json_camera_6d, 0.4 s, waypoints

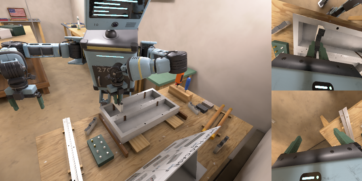R -552 86 700, -6 84 53, 98 -4 18, 110. L -113 67 835, -7 84 54, 81 -27 52, 14. Base. Camera 643, 6 -84 -54
{"right": {"position": [-0.552, 0.086, 0.700], "rotation": [-0.179, -0.536, 0.825, 0.982, -0.044, 0.185], "gripper": 0.110}, "left": {"position": [-0.113, 0.067, 0.835], "rotation": [-0.588, -0.470, 0.658, 0.806, -0.274, 0.525], "gripper": 0.014}, "base": [0.000, 0.000, 0.000]}

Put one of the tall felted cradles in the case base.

{"right": {"position": [-0.552, 0.086, 0.700], "rotation": [-0.179, -0.536, 0.825, 0.982, -0.044, 0.185], "gripper": 0.110}, "left": {"position": [-0.114, 0.075, 0.840], "rotation": [-0.587, -0.470, 0.659, 0.806, -0.272, 0.525], "gripper": 0.000}, "base": [0.000, 0.000, 0.000]}
